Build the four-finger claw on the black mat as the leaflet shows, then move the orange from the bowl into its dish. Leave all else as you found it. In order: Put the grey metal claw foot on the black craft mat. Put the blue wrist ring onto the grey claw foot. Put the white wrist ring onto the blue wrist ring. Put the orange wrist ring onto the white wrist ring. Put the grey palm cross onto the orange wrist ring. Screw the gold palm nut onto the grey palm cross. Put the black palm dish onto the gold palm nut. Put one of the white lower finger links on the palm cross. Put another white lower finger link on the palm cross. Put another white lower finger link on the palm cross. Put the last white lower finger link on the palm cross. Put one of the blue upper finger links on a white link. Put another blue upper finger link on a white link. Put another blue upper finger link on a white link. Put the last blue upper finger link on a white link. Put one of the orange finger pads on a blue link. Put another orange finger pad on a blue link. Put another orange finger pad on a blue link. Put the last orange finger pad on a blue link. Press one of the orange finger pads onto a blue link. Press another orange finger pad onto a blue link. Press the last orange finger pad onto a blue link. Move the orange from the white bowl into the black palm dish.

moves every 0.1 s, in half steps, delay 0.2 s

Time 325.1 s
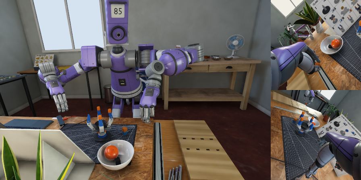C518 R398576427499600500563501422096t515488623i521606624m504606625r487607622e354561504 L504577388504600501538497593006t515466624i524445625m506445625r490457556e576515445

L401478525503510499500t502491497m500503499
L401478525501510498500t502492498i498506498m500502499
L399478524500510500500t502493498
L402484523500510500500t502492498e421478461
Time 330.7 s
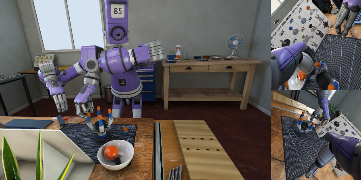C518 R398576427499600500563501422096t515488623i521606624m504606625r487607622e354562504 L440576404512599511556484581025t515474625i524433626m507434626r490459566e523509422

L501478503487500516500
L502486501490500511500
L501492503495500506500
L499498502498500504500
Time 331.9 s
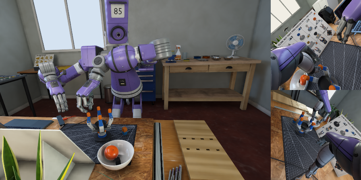C518 R398576427499600500563501422096t515488623i521606624m504606625r487607622e354561504 L440571404500600500557500582015t515469625i524439626m507439626r490459566e529509423

Lt499494499i500507499m500506499
Lt499494499i500506499m500506499
Lt500495500
L500504500t500496500
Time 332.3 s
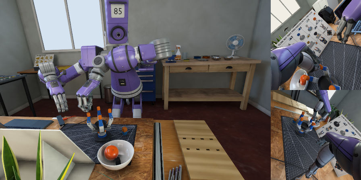C518 R398576427499600500563501422096t515488623i521606624m504606625r487607622e354561504 L440571404500600500557500582000t515461624i524448625m507447625r490459566e529509423

L501510498t501500500
L503520499t501495498i499503499m499504499r500500499
L503530499t501490496i498505498m499506498r500500497
L503530499t501489496i498506498
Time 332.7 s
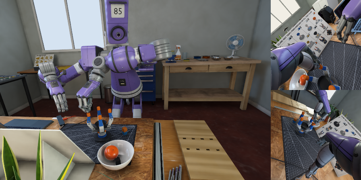C518 R398576427499600500563501422096t515488623i521606624m504606625r487607622e354561504 L440573404500600500557500582000t515459624i524449625m507449625r490459566e530510423

L504532502501500498500t501489496m500504498r500500497
Li499507498r500500497
L504520502
L504504502r500500497e499490502
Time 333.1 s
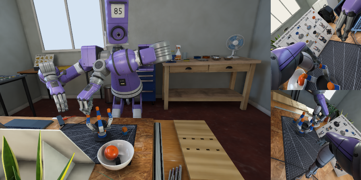C518 R398576427499600500563500422096t515488623i521606624m504606625r487607622e354561504 L440575404499600499558502582000t516457623i524449626m506451624r490459562e529512422

L504484502
L508472515i497505498r500499497
L516468538t500492497i498503498
L524480558t501490497m499504498r500499498
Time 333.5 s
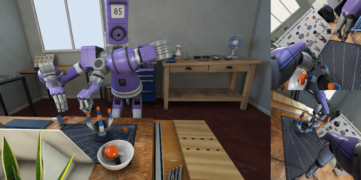C518 R398576427499600500563501422096t515488623i521606624m504606625r487607622e354562503 L441572406500600500557500582000t515458624i524451625m507451624r490459559e530509423

L530494568i499504498r500499498
L526504559e518492505
L518508539i499503498r500499499e507492504
L509506521t501491497i499502499m500503499r500499500
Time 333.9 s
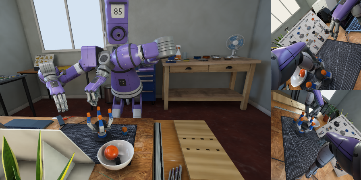C518 R399576427499600500563500422096t515488623i521606624m504606625r487607622e354562503 L447570419500600499557501582000t514459624i523453625m506451624r490458556e535506425

Lt501494498i500500499m500502500
Lt501497499i500499500m500501500r500501502
Li501498500m500500499r500502504
Lt500497499m500500499r500502505
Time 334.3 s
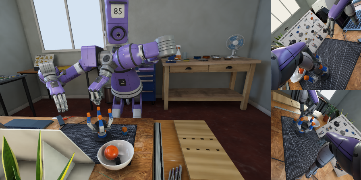C518 R398576427499600500563501422096t515488623i521606624m504606625r487607622e354562504 L448571421500600500557500582000t514459624i523453625m506451625r490457556e535506425

Lt500496499
Lm500501500
hold
hold
Lt500497499r500500501
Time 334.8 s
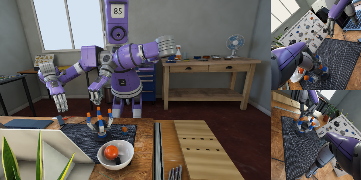C518 R398576427499600500563501422096t515488623i521606624m504606625r487607622e354562504 L448571421500600500557500582000t514460624i524452625m506450625r490459562e535506425

hold
Lr500500501
Lr500500501
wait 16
Li501498501
hold
Li500498500
Lr500500499
hold
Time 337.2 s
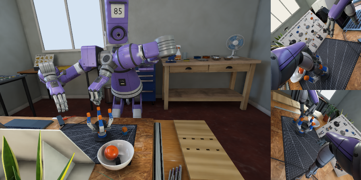C518 R398576427499600500563501422096t515488623i521606624m504606625r487607622e354561504 L448571421500600500557500582000t515459624i524450626m506450625r490459563e535506425

Lt500496499i500499500
hold
hold
Lt500497499
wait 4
Lt500496498
hold
hold
L501508498r500500499
L501518498
L501526498
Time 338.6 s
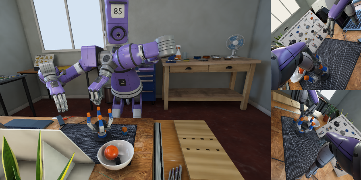C518 R398576427499600500563501422096t515488623i521606624m504606625r487607622e354561504 L448571421500600500558500582000t514460624i523452625m506450625r490459562e535506425

L499532497
L499528497i501499500m500502500
L504528497t501492498i500502499m500503499
L505522498t501488496i499503499m500505498r500499498
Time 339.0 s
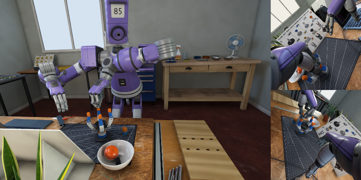C518 R399576427499600500563500422096t515488623i521606624m504606625r487607622e354561504 L448575421499600499558501582000t514460624i523453625m506451624r490459561e535509424

L504512500t502487496i499503499r500499497
L504494500m499504498
L507476499r500499497e512478506
L526468489i498505498e531478514
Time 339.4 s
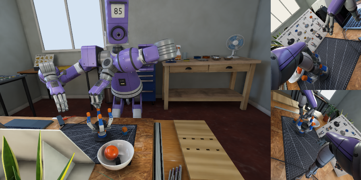C518 R399576427499600500563501422096t515488623i521606624m504606625r487607622e354562504 L448575421500600500558500582000t515460624i524452625m507452625r490458559e535509424

L546472477t501490497i498502499m500503498e555484520
L561488469t502489496i498503498e568496524
L565502466
L549508476
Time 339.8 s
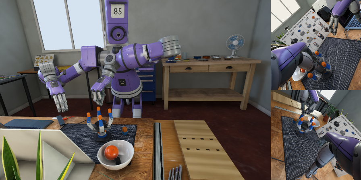C518 R398576427499600500563500422096t515488623i521606624m504606625r487607622e354562504 L456569417500600500557500582000t515458624i523451625m506451625r490457556e546506428

L530508486m499505497
hold
L503502499t501497500i500502500m500501500r500499499
Lm500501500r500500501
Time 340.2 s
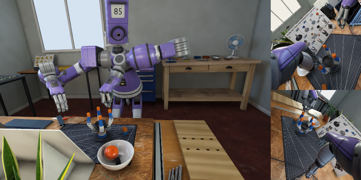C518 R399576427499600500563500422096t515488623i521606624m504606625r487607622e354562503 L465571412500600500557500582000t515457623i523450625m506450625r490457556e554508431

Lt501497499i500502499r500501503
Lt500498499i500501499m500501499r500502504
Lr500502504
Lr500501503
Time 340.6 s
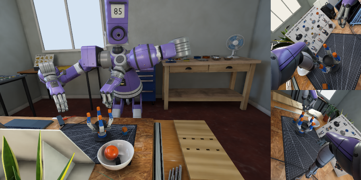C518 R398576427499600500563501422096t515488623i521606624m504606625r487607622e354562503 L465571412500600500558500582000t515458624i524450626m506450625r490457557e554508431

Lt501496499
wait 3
Lt501497499
hold
hold
Lm500502499
hold
hold
Lt500496498
hold
hold
L500506500r500500499
L500516500
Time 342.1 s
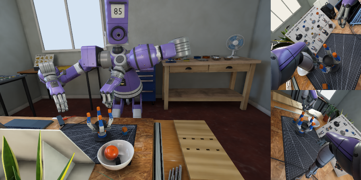C518 R398576427499600500563501422096t515488623i521606624m504606625r487607622e354562503 L465571412500600500557500582000t514460624i523452625m506450625r490459562e554508431

L498526499
L498530499
L497528501t501494499i500499500m500501500
L499530502503500499500t501489497i500501499m500502500r500499499
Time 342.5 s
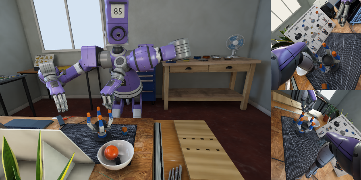C518 R399576427499600500563501422096t515488623i521606624m504606625r487607622e354562503 L465574412500600500558500582000t514460624i523453625m506452624r490459561e553511430

L502522501t502487496m500502500r500499498
L504514502i499501499r500499497
L502496501t502487496i499501499e501488503
L498476495i499502499r500499498
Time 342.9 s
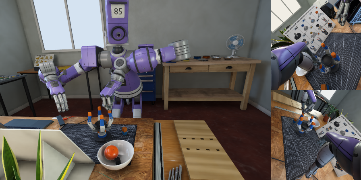C518 R399576427499600500563500422096t515488623i521606624m504606625r487607622e354562503 L464575412500600500558501582000t514460624i523454624m506452623r490458559e553511430

L488470476i499504498m499504498r500499498
L478472455t502490497i500501499m499503499
L468486440
L466500435e459500483
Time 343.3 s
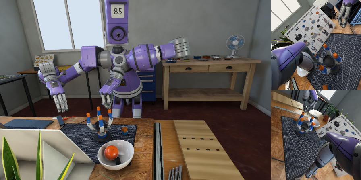C518 R399576427499600500563501422096t515488623i521606624m504606625r487607622e354562503 L463570409500600501558499582000t514459624i523454624m506451624r490457556e551508429

L476506451t502492498i499500500m500502499r500501501
L485506472r500501502
L495504488r500501503
L499502497t501494498i500500499m500501499r500500502
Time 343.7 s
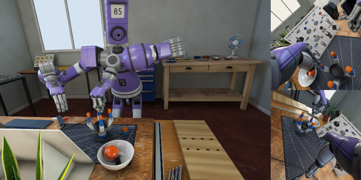C518 R398576427499600500563501422096t515488623i521606624m504606625r487607622e354562503 L457570398500600501558499582000t514459624i523453625m506451625r490457556e545508427

Lt501497499i501499500m500500499r500501502
Lt501498499m500500499r500501503
Lt501497499m500501500r500501503
hold
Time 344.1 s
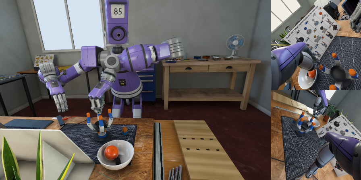C518 R398576427499600500563501422096t515488623i521606624m504606625r487607622e354562503 L456571396500600500558500582000t514459624i523452625m506450625r490458559e544509427

hold
hold
hold
hold
Li501498500r500500501
hold
hold
Lt500497499
hold
hold
Lr500500501
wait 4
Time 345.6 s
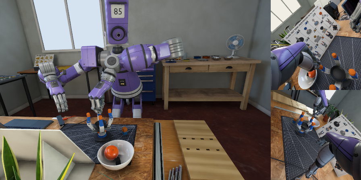C518 R398576427499600500563501422096t515488623i521606624m504606625r487607622e354562503 L456571396500600500558500582000t514460624i524452625m506450625r490459564e545509427

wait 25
L501506498
L504514497
L504524497498498499500
L500530500
L499530502
L500530504t501492497i499502499m500504498r500500499
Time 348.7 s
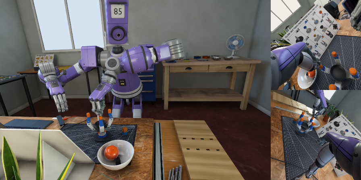C518 R399576427499600500563501422096t515488623i521606624m504606625r487607622e354562503 L457574396500600500557500582000t514460624i524452625m506450625r490459564e544511426

Lt502488496i499504499m500505498r500500497
L503520504
L502504501t502487496i498505498r500500497
L503486499503500499500r500500497e503486504
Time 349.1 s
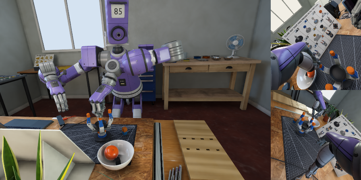C518 R399576427499600500563500422096t515488623i521606624m504606625r487607622e354562503 L456575396500600499557501582000t514459624i524452625m506451625r490459562e544512426

L501476498e500480504
L501472498t501493498i498503499m500502499r500499497
L500482500i499502499m500503498r500499499
Li499502499m499503498
